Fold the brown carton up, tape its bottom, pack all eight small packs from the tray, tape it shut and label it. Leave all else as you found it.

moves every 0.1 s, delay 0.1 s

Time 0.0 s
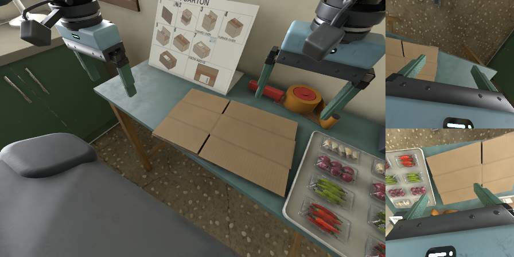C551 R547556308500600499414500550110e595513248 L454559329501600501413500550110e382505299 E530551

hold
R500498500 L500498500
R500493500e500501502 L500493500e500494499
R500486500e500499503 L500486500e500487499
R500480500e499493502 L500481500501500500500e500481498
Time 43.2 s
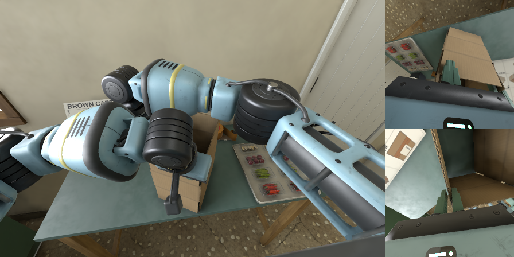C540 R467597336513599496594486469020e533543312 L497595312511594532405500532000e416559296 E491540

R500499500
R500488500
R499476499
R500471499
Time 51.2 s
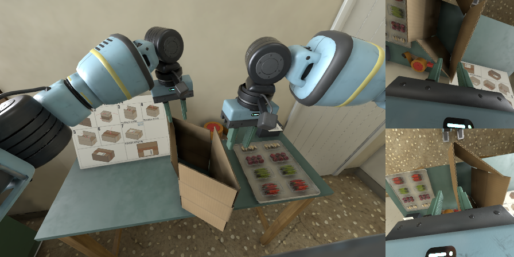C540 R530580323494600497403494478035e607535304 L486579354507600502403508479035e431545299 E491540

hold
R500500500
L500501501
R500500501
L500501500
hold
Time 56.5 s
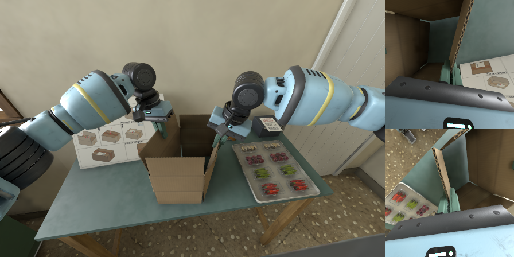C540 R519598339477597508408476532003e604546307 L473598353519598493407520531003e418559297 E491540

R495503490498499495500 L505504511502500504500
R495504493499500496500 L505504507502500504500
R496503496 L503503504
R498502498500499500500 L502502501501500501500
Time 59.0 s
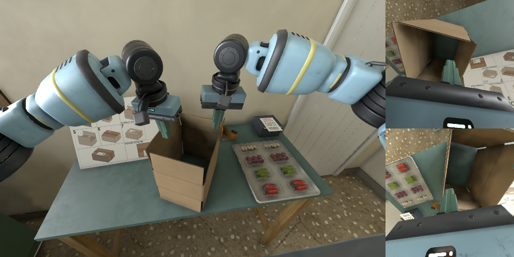C540 R518582348494600502401494489000e590536313 L480582335510599509406506533000e411552295 E491540

R497499528502475495500 L516500448507500501500e495485498
R498499529502475495500 L514504454505500501500e499486500
R498499529502475495500 L511513464504500501500
R497500529502475495500 L507517478502500500500
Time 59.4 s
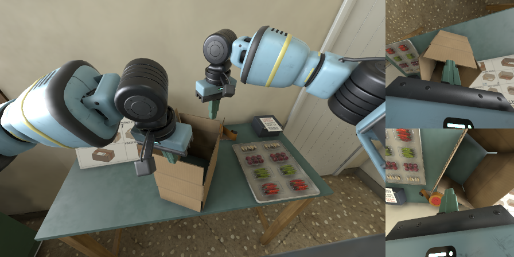C540 R517582361500600503412501452000e580536316 L487583314508598521405501532000e409549295 E491540

R497499529502475495500 L503511491
R497499529502475495500 L500505498
R497499529502475495500
R497500529502475495500
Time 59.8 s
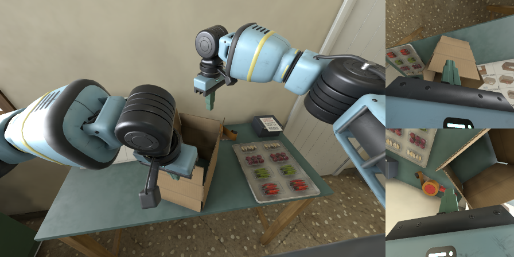C540 R515582373505600505436508423000e568536317 L489588308508597523405500532000e410551295 E491540

R497501528502476495500
R498502521502482496500
R499502510
R500502502501498500500
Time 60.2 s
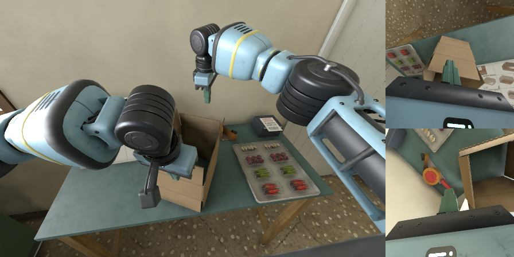C540 R514582384509599510466512407000e554537317 L489588308508597523405500532000e410551295 E491540

R500501500 L501500500
hold
hold
hold
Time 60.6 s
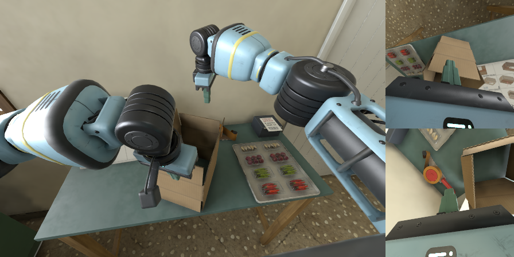C540 R514582385509599511468513406000e554537317 L489588308508597523405500532000e410551295 E491540

R500512496500501500500e507502501 L501508504
R500523493e514507502 L503515508500501500500
R501528492500501500500 L504517510
R500525491500501500500 L504515511500501500500
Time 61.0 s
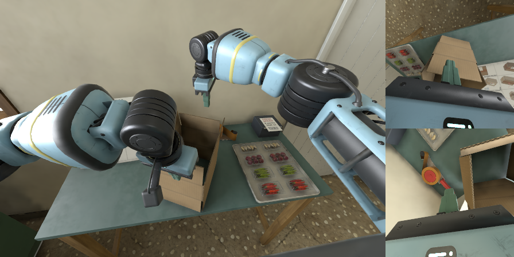C540 R514586384509599511467513406000e557538318 L489590309508597523405500532000e410553295 E491540

R498518489 L504510513501501500500
R495511486 L504505514
R494506484 L505503515503500499500
R494504483 L507504516504500498500
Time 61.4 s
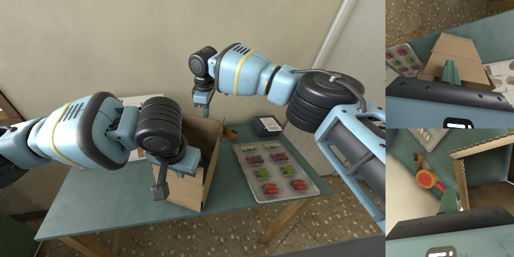C540 R513595379509599511466513407000e563542318 L491596314508597523406500534000e412555295 E491540

R494504483 L507507517505500498500
R493507483 L506509517506500498500
R494509483 L506512516506500498500
R493511484e505502500 L505514513506500498500
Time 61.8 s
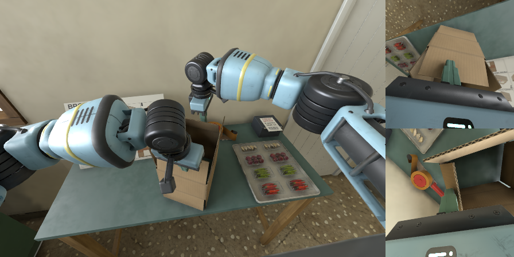C540 R511598371510599511466514407000e567543318 L494599322511595529406500534000e413557296 E491540

R493513484e503502500 L504516510506500498500
R494515485 L502518507505500498500
R495515488 L501515504504500498500
R496516490 L500512500503500498500
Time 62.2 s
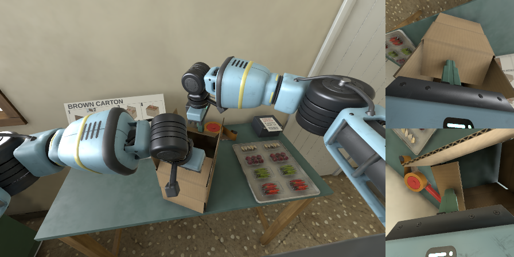C540 R508603365510599511466514407000e568544318 L495605327513592537406500534000e413561295 E491540

R497515493 L499510498502500499500
R498514495 L499511498501500500500
R499510497 L499511498
R499507498 L499510498
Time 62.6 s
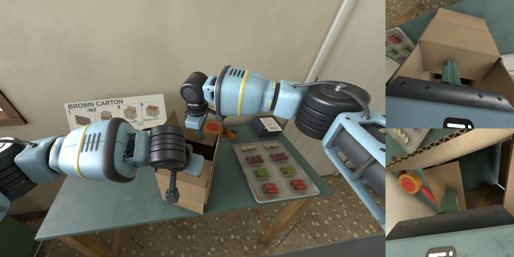C540 R507609362509599511466514407000e569547318 L495608327515590542406500534000e412564294 E491540

L499508498
R499504500
hold
hold
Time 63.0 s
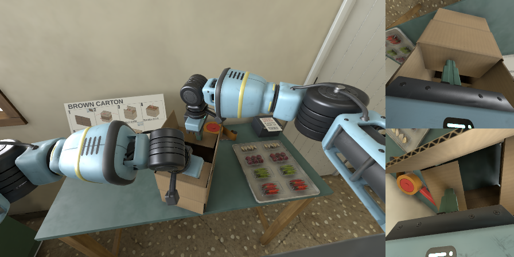C540 R507610362509599511466513407000e569548318 L495609327515589542406500534000e411565294 E491540

R498501501 L501506497
R496501502 L503504497
R495501502 L505504496
R496501503 L505504497
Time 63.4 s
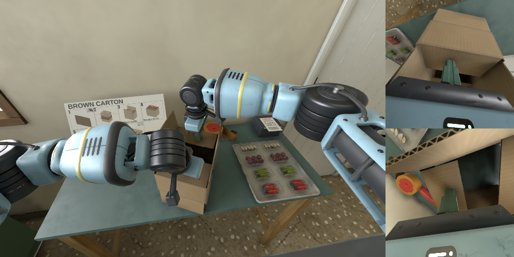C540 R506610361510599510466513407000e568548318 L496610327515589542406499534000e412565294 E491540

R497501503
hold
hold
hold
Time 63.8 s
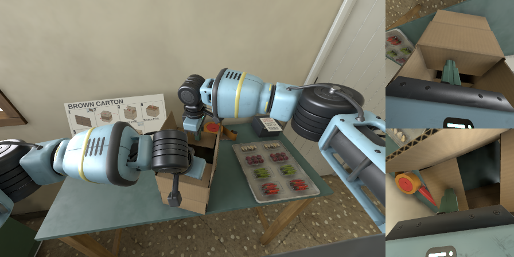C540 R505610362510599510466513407000e567548318 L496610326514590542406499534000e413565295 E491540

R502501490500495501540
R504500480499491501540
R502498478493493501540
R499496482487497501540
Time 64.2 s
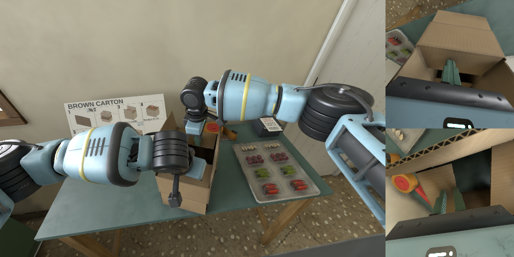C540 R506610356508599509474511404026e571548318 L497610326515590542406499534000e413565294 E491540

R497498486490499501540e498498500 L500503499
R497499488496500500540
R499499489499500500540
R499500489499500500534
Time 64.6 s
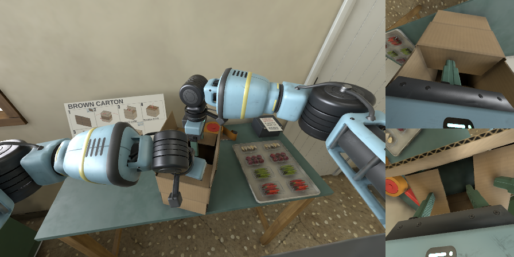C540 R505608350507600499475501403084e571547318 L497610326515590542406500534000e413565295 E491540

R498502489
R498505490
R498510493
R499512497 L499499498e499496501
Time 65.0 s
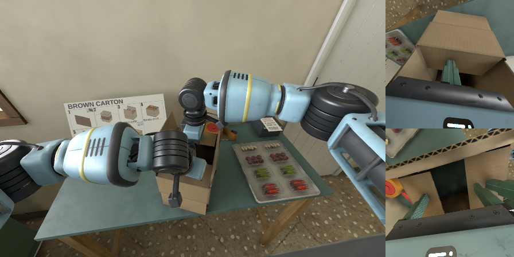C540 R504609346507600499475501403110e572547318 L497610326515590542406500534000e413565294 E491540

R500509499 L497481491e496486501
L493462484500502500540e491478500
R500503499 L484459489501508499540
L476470497501515499540
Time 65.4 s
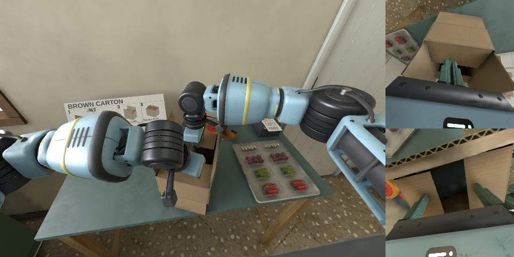C540 R504611345506600499475500403110e572549318 L495599322516589542407500537013e411560295 E491540

L471478505501520499540
L469484509502522499500
R500503500 L469486510502523499500
L470487510502523499500
